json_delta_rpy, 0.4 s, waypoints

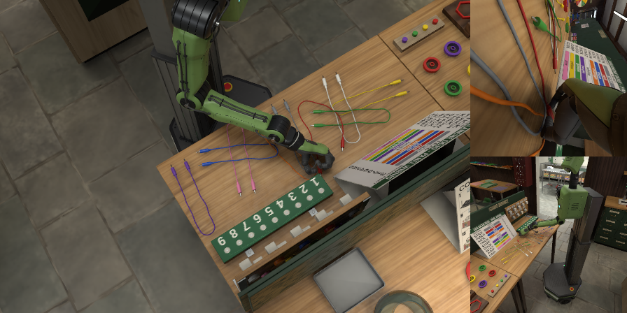R 490 -269 823, 47 -57 -68, 78 63 1, 9, tips 16 30 106, 18 64 108, 7 43 74, -10 40 66. Base. Camera 550 -885 2512, -19 31 -93, 92 38 -6

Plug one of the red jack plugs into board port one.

{"arm": {"position": {"x": -0.2, "y": 0.1, "z": -5.6}, "rotation": {"roll": 0.2, "pitch": 0.2, "yaw": -0.1}, "grip": 0.10, "thumb": {"thumb_x": 4.8, "thumb_y": -1.1, "thumb_z": 2.0}, "index": {"index_x": -0.2, "index_y": -0.9, "index_z": -0.3}, "middle": {"middle_x": 0.0, "middle_y": 0.1, "middle_z": -0.3}, "ring": {"ring_x": 0.0, "ring_y": 0.0, "ring_z": 0.1}}}
